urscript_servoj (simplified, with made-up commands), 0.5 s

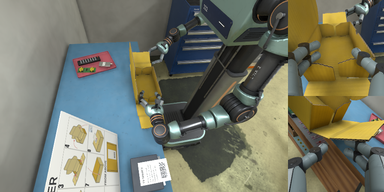R joints -51 22 116 102 -20 -35, 298 -203 53, 75 49 -44, 66 -62 43, 30, tips 0 -24 146, 12 23 146, -12 22 147. L joints -4 13 79 94 -91 -23, 373 98 78, -1 -99 -15, -99 3 -14, 58, tips 0 38 146, 12 -37 146, -12 -37 147. Torso joints 783. Base. Camera 516 517 662, -15 -57 -81, -98 18 6
right: servoj([-0.8954, 0.3903, 2.0218, 1.7819, -0.3508, -0.6109])
right: rq_move(195)
right: set_thumb([0.000, -0.024, 0.146])
right: set_index([0.012, 0.023, 0.146])
right: set_middle([-0.012, 0.022, 0.147])
left: servoj([-0.0671, 0.2274, 1.3799, 1.6470, -1.5873, -0.3995])
left: rq_move(138)
left: set_thumb([0.000, 0.038, 0.146])
left: set_index([0.012, -0.037, 0.146])
left: set_middle([-0.012, -0.037, 0.147])
set_torso([0.783])
set_base([0.000, 0.000, 0.0000])

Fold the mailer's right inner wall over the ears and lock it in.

right: servoj([-0.7634, 0.5403, 1.9621, 1.9189, -0.6115, -1.1735])
right: rq_move(194)
right: set_thumb([0.000, -0.024, 0.145])
right: set_index([0.012, 0.022, 0.146])
right: set_middle([-0.012, 0.023, 0.147])
left: servoj([-0.0654, 0.2228, 1.3474, 1.6363, -1.5874, -0.4298])
left: rq_move(120)
left: set_thumb([0.000, 0.047, 0.146])
set_torso([0.782])
set_base([0.000, 0.000, -0.0001])
